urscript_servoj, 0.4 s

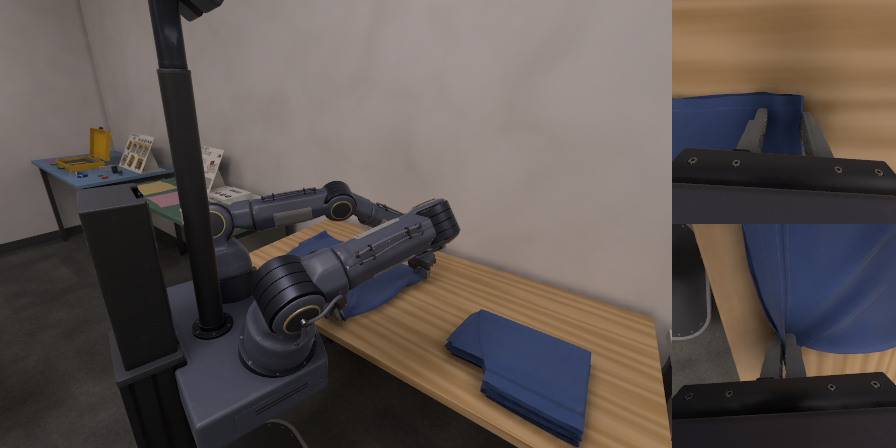R joints 3 75 38 132 54 -68 30, 329 -6 822, 39 10 -91, 88 23 41, 3. L joints -25 91 -34 35 -2 41 34, 737 23 817, 44 12 -89, 15 -99 -6, 38. Torso joints 562. Base. Camera -169 -654 1458, 55 74 -38, 81 -59 2
servoj([0.0558, 1.3022, 0.6669, 2.3094, 0.9440, -1.1942, 0.5247]) # right
rq_move(247) # right
servoj([-0.4379, 1.5884, -0.5906, 0.6164, -0.0425, 0.7148, 0.5994]) # left
rq_move(166) # left
set_torso([0.562])
set_base([0.000, 0.000, 0.0000])

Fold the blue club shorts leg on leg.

servoj([0.0561, 1.3021, 0.6665, 2.3078, 0.9463, -1.1929, 0.5226]) # right
rq_move(255) # right
servoj([-0.4365, 1.5950, -0.5922, 0.6077, -0.0430, 0.7191, 0.6024]) # left
rq_move(192) # left
set_base([0.000, 0.000, -0.0005])
